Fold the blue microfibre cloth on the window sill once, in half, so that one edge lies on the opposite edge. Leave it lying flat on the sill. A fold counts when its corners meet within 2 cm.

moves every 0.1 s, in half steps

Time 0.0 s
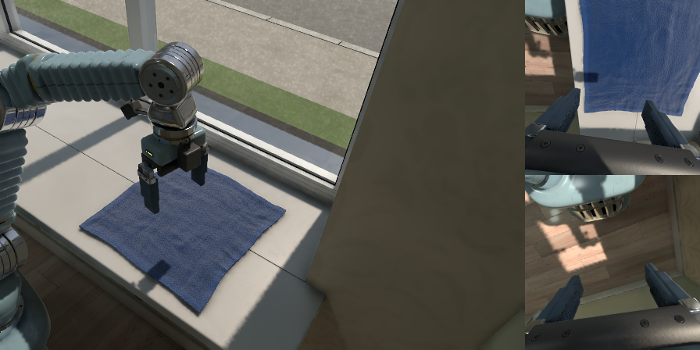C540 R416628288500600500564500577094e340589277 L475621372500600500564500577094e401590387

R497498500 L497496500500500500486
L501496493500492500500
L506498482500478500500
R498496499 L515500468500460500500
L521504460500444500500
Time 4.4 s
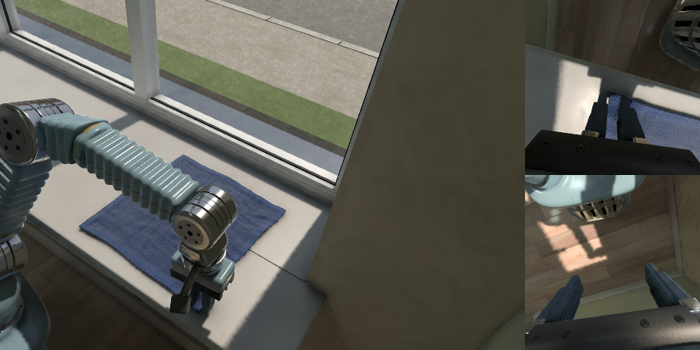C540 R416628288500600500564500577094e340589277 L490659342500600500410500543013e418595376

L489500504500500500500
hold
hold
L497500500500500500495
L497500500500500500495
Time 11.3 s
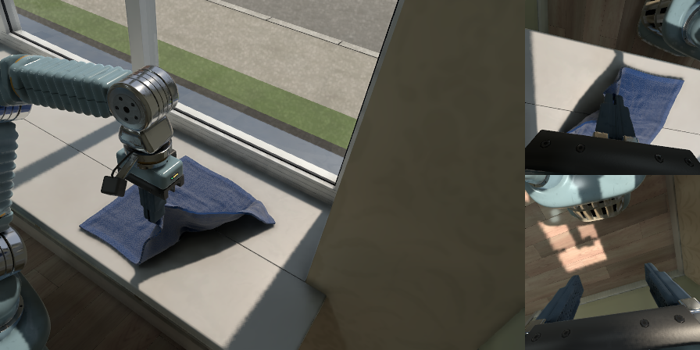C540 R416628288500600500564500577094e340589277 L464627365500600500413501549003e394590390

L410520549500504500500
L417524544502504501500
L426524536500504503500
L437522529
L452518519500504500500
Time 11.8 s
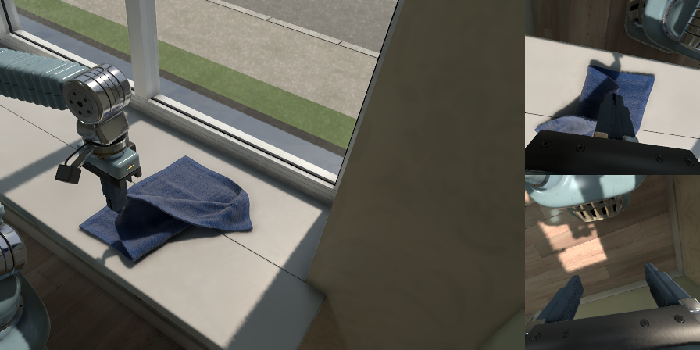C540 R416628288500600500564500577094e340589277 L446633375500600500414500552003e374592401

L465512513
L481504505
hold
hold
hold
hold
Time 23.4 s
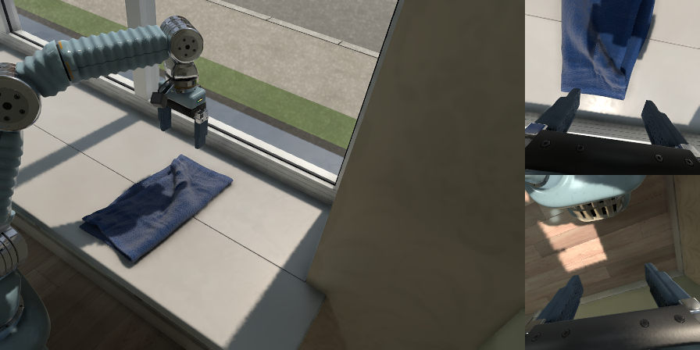C540 R416628288500600500564500577094e340589276 L468631430500600501415500552094e400592393

L514466430
L512482443
L509492456
L503494474
hold
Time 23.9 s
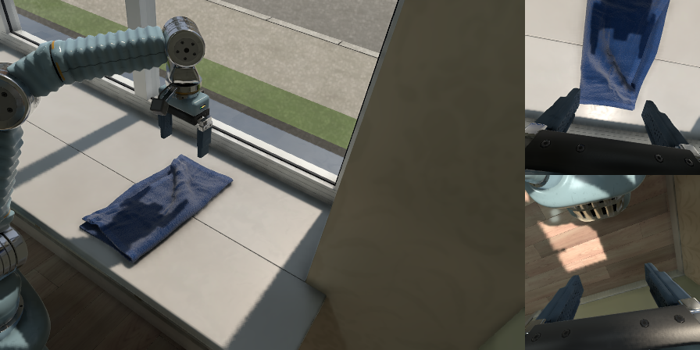C540 R416628288500600500564500577094e340589277 L471628419500600501415500552094e398591393

hold
hold
L478504498500502500486
L458512495
L441528494498504499500
L437544493498506499500
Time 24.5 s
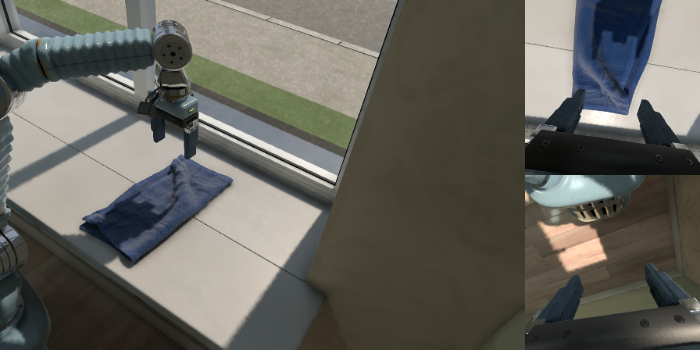C540 R416628288500600500564500577094e340589277 L464631418500600500416500554080e389591396

L442554496500506500500
L452556496500506500500
L467548497499504502500
L477534497
L486516499500502500500
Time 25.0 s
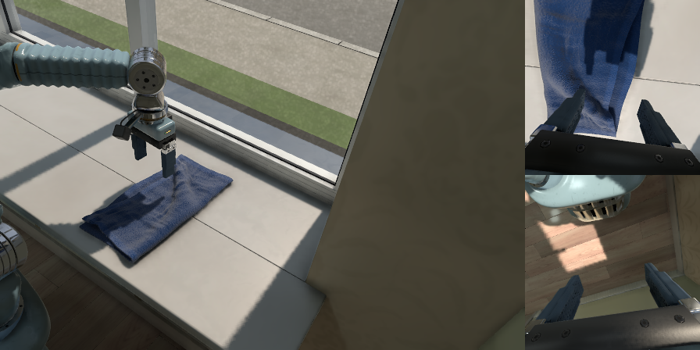C540 R416628288500600500564500577094e340589277 L454644417500600500418500557080e376591399

L493502499
hold
hold
L502508501500500500460
L503522505500502500460e505502507
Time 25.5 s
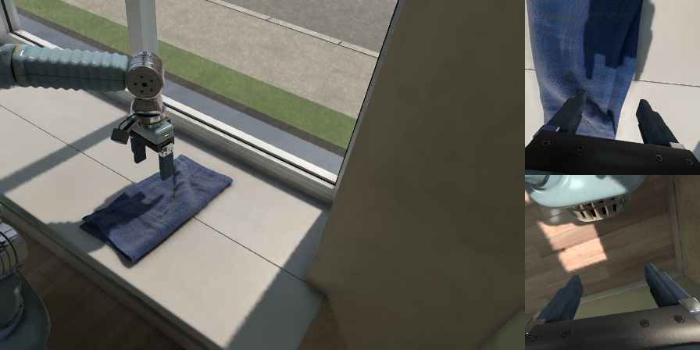C540 R416628288500600500564500577094e340589277 L453647417500600500419500558069e375591400

L505536507500502500460e507504508
L503540505500504500470
L505538504
L502530504
L499520502
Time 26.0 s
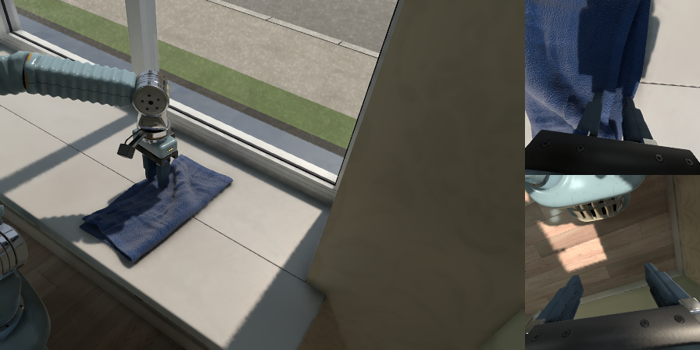C540 R416628288500600500564500577094e340590277 L455657419500600500420500560032e377592400

L498512499500502500496
L502504497
L505500494500500500490
L508498493
L508498493500500500491
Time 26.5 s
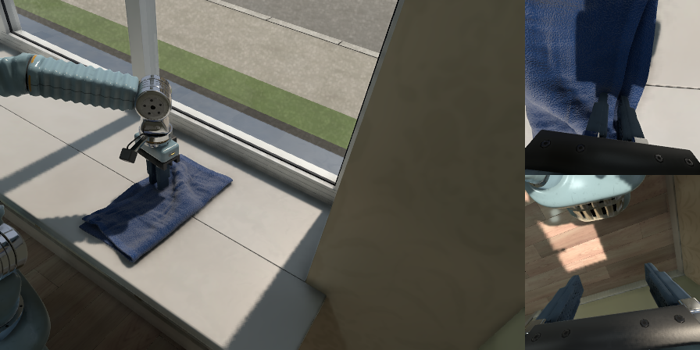C540 R416628288500600500564500577094e340590277 L456658418500600500420500560011e378592400

L508498493
L505498494
hold
hold
L498498499498500499495
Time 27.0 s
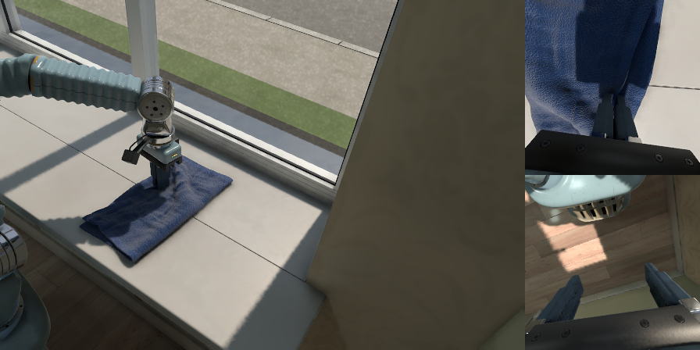C540 R416628288500600500564500577094e340590277 L457658417500600500420500560003e380591400

hold
hold
hold
L496488499
L493478499
L485472503
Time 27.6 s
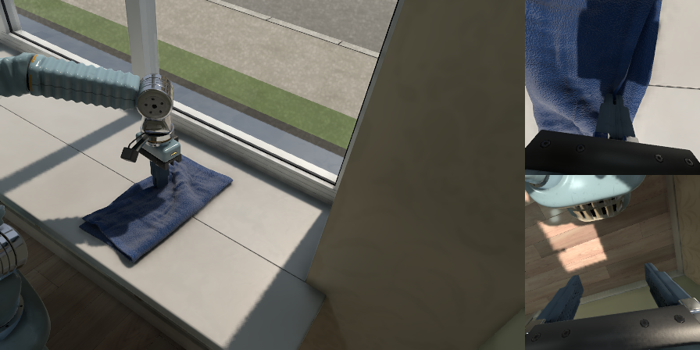C540 R416628288500600500564500577094e340590277 L457656417500600499420500560003e379592400

L478470506
L474476507
L477486507
L483494505
L493496502
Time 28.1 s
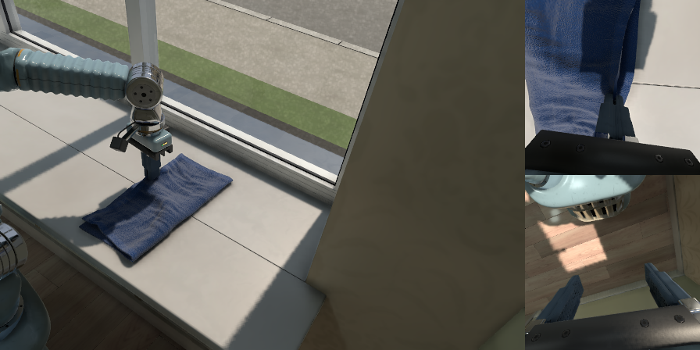C540 R416628288500600500564500577094e340590277 L452652418500600499420500560003e374592401

hold
hold
L496502502
L492506504
L491512505
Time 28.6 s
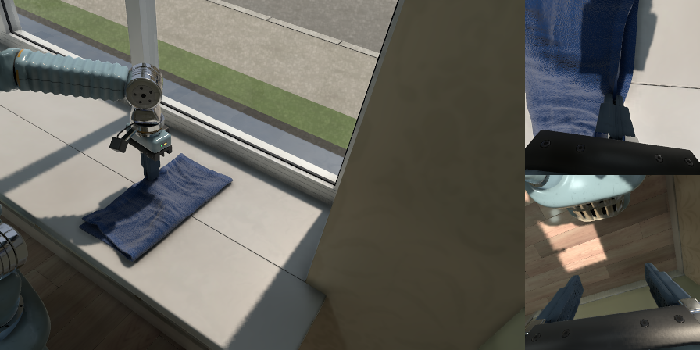C540 R416628288500600500564500577094e340590277 L451653419500600499420500560003e373592401

L492514504
L495514503
L496508502501500498529
L497502500
hold
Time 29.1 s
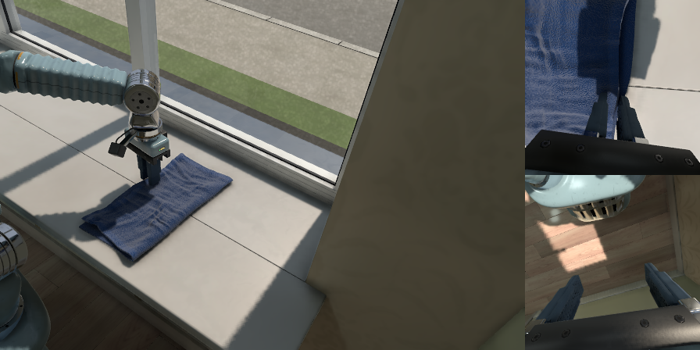C540 R416628288500600500564500577094e340590277 L450656419500600500420500560026e372592401

hold
hold
L498480499
L498464499
L500444497
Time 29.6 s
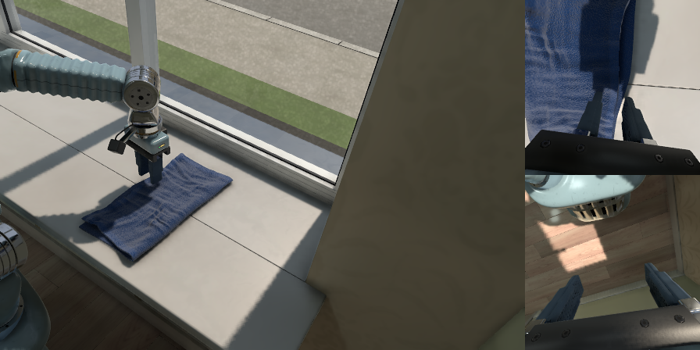C540 R416628288500600500564500577094e340590277 L450653419500600500420500560032e372592401

L504430495500500500540
L511414486500500500540
L517404475500500500540
L524412466500500500540
L529428459500500500531
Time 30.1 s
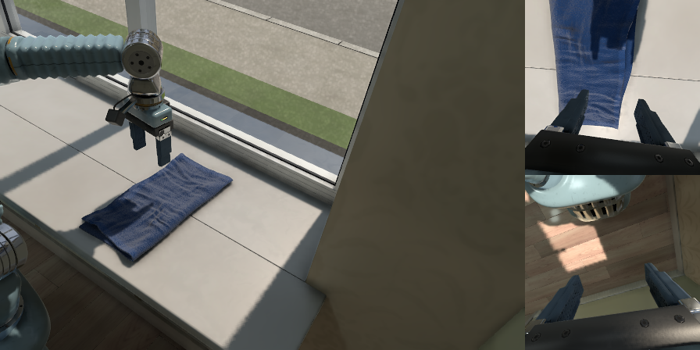C540 R416628288500600500564500577094e340590277 L454633415501600500420501560077e377591399

L529454459
L526474464
L514488478
hold
hold
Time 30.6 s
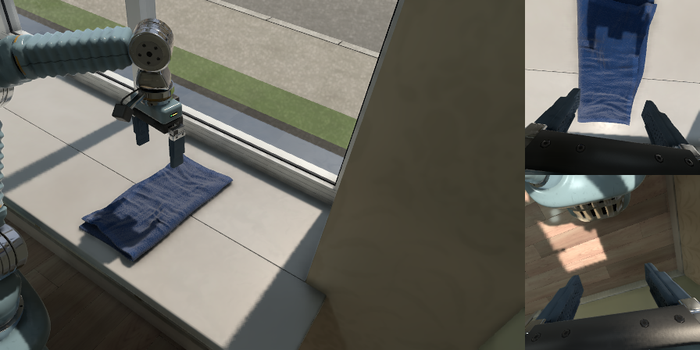C540 R416628288500600500564500577094e340590277 L460626408500600500420500560094e383590397

hold
hold
hold
hold
hold
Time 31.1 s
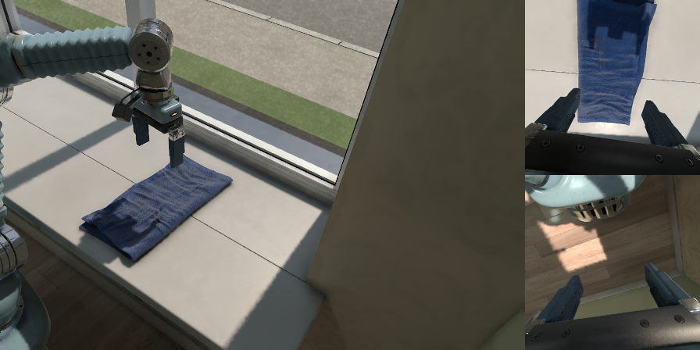C540 R416628288500600500564500577094e340590277 L460626408500600500420500560094e383590397

hold
hold
hold
hold
hold
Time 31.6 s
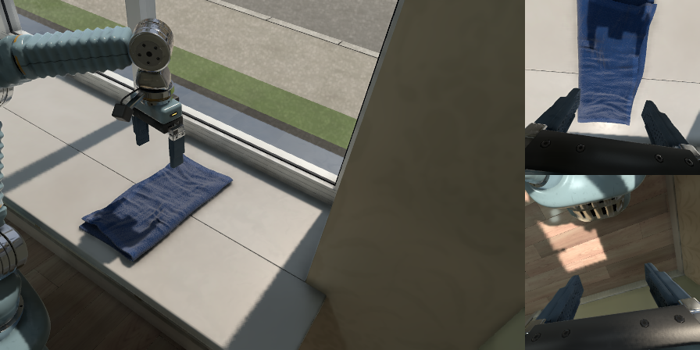C540 R416628288500600500564500577094e340590277 L460626408500600500420500560094e383590397

done
